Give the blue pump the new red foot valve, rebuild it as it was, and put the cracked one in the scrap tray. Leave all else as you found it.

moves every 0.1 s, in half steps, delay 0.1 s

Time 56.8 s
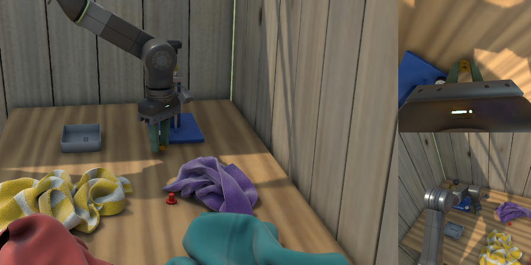C522 R479643575499600500442500419027e407525572

R497510499
hold
hold
hold
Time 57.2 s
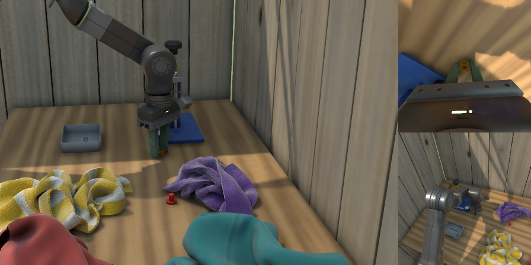C522 R479645575500600500442500419035e409526573

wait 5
R498498501
hold
hold
hold
R500488500
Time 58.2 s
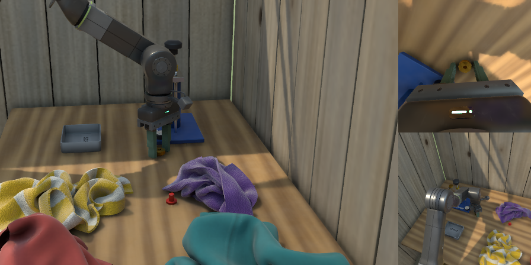C522 R479645575500600500442500419042e409526573

R498472501
R499446506501508497500
R502424513502518496500
R508404526502532496500
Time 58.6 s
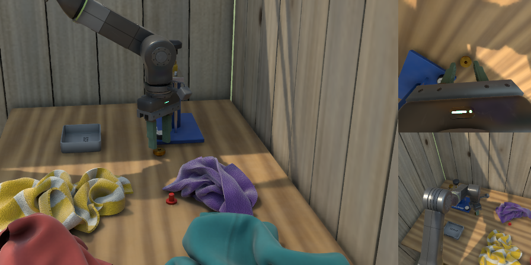C522 R479637576501600500438501421042e406523572

R511394536502544496497
R509388545502548496500
R509388548501550497500
R511390551501550497500
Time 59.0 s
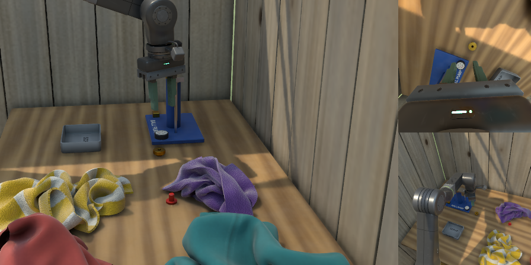C522 R482614584504600501416504445039e397516573

R510394554502550496500
R508396558504550495500
R505398564504548495500
R504410570503546498500
